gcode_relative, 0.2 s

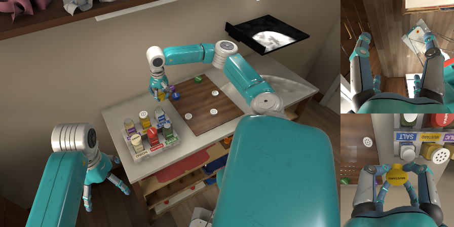R 497 -373 955, 0 -1 -100, 100 7 0, 39, tips 0 -26 122, 25 0 122, 0 27 122, -28 0 122. L 445 126 1088, 0 0 -100, 0 -100 0, 126, tips 0 73 123, 73 0 123, 0 -73 123, -73 0 123. Base. Camera 153 285 1659, 28 -60 -75, -93 -36 -5

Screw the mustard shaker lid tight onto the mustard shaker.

T1 G91 G1 X21.7 Y44.0 Z9.5 A0.0 B0.1 C10.6 S24.6
